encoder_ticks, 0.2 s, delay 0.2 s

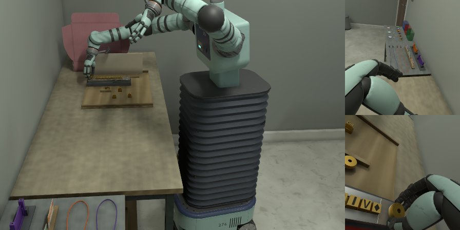R joints 57 57 -49 52 128 -69 -44, 606 -364 61, 0 1 -100, 59 81 1, 21, tips 13 20 104, 18 55 106, 3 52 106. L joints 122 76 -78 123 129 -137 -131, 485 234 458, 76 -17 -63, -2 -97 24, 81, tips 13 10 103, 18 -89 104, 3 -89 105. Torso joints 241. Base. Camera 718 1663 860, -24 -85 -46, -96 26 2
2700,2693,1493,2639,3509,1258,1552,21,13,20,104,18,55,106,3,52,106,3438,2918,1162,3451,3513,487,552,81,13,10,103,18,-89,104,3,-89,105,241,0,0,2048

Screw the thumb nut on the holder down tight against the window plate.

2706,2808,1334,2900,3110,1564,2198,4,13,33,102,18,49,104,3,50,104,3436,2918,1163,3450,3511,488,551,81,13,10,103,18,-89,104,3,-89,105,241,0,0,2048
